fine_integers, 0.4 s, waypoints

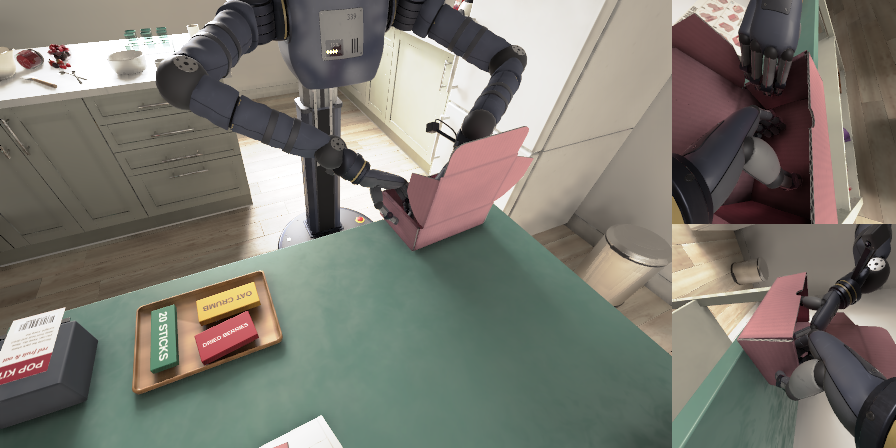R 557 -33 906, 67 11 -74, -6 99 9, 15, tips 16 40 120, 20 70 125, 4 69 124, -12 67 122, -28 68 109. L 538 89 876, 2 0 -100, -51 86 -1, 75, tips 13 1 124, 20 -90 125, 4 -89 125, -13 -92 121, -27 -91 109. Base. Camera 1011 -368 1419, -67 26 -70, 36 93 0
55707,-3338,90608,-245,24017,1377,1455,1586,3971,12044,1966,7000,12477,361,6852,12389,-1230,6662,12167,-2765,6808,10943,53847,8936,87636,-8240,30120,-146,7520,1260,90,12376,2025,-8990,12533,372,-8870,12479,-1265,-9153,12146,-2749,-9104,10857,0,0,0

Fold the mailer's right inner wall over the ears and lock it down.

56237,-4314,89717,-500,24127,498,0,1893,5606,11339,1959,5225,11985,467,6256,12242,-1232,6169,12074,-2763,6718,10941,53672,9102,85923,-8239,30243,-100,5986,1460,-404,12475,2145,-8939,12555,387,-8969,12562,-1272,-9168,12149,-2763,-9331,10750,-2,0,1
